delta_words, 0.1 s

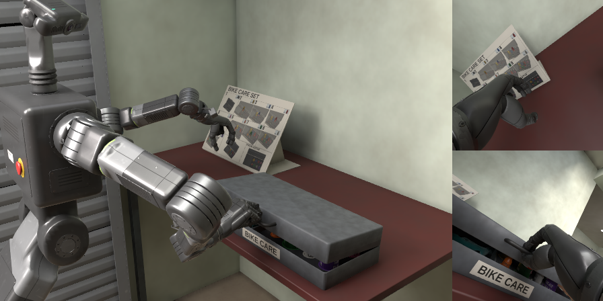R 64 628 1192, 69 51 51, 42 -86 29, 0, tips 14 40 124, 23 52 126, 6 50 124, -10 43 56, -22 42 51. L -24 584 1675, 10 99 9, -75 14 -64, 46, tips 15 -17 124, 24 -77 125, 6 -77 125, -10 -40 66, -21 -39 60. Base. Camera 736, -1 34 94, 100 2 0

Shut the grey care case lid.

R left 2 down 6 near 2 tipnear 1t501519492i497489495m500496498r500500500l501499500 L right 0 open 1t500501500i500500500m500500500r500500500l500500500 B500500500
